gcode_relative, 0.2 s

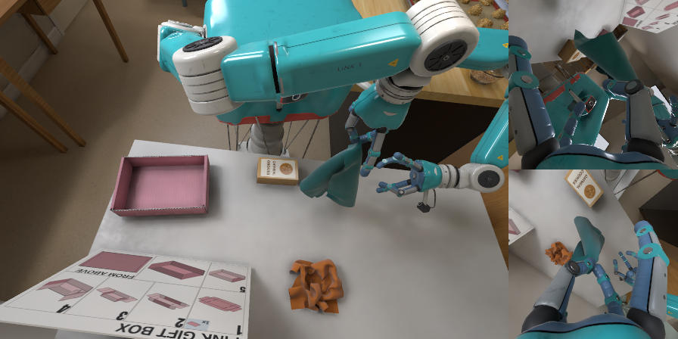R 369 84 1097, 0 0 -100, 17 99 0, 0, tips 0 -5 124, 76 0 121, 0 7 124, -75 0 122. L 381 223 927, -25 -93 -26, 96 -26 0, 40, tips 0 27 123, 96 0 108, 0 -26 123, -96 0 109. Base. Camera 619 -178 1488, -46 10 -88, 13 99 5

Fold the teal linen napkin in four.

T2 G91 G1 X-5.4 Y-7.1 Z-1.6 A-1.6 B0.0 C4.0 S34.0
T2 M100 (thumb) 0.0 -4.0 0.0
T2 M100 (middle) 0.0 4.1 0.3
